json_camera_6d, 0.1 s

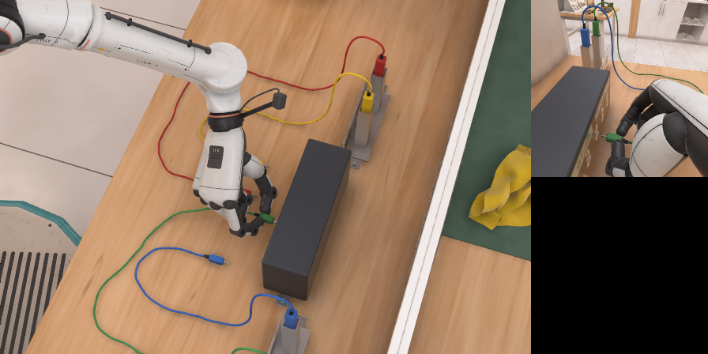R -4 80 1646, 47 62 63, -46 78 -43, 0, tips 25 51 154, 26 79 157, 10 64 89, -15 62 79, -32 60 72. Base. Camera 2305, -2 -50 -86
{"arm": {"position": [-0.004, 0.080, 1.646], "rotation": [0.756, 0.087, -0.649, -0.459, 0.778, -0.429], "gripper": 0.000, "thumb": [0.025, 0.051, 0.154], "index": [0.026, 0.079, 0.157], "middle": [0.010, 0.064, 0.089], "ring": [-0.015, 0.062, 0.079], "little": [-0.032, 0.060, 0.072]}, "base": [0.000, 0.000, 0.000]}

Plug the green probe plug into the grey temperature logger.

{"arm": {"position": [0.000, 0.081, 1.645], "rotation": [0.756, 0.084, -0.649, -0.456, 0.779, -0.430], "gripper": 0.000, "thumb": [0.027, 0.061, 0.150], "index": [0.028, 0.069, 0.151], "middle": [0.009, 0.064, 0.089], "ring": [-0.015, 0.062, 0.079], "little": [-0.031, 0.060, 0.072]}, "base": [0.000, 0.000, 0.000]}
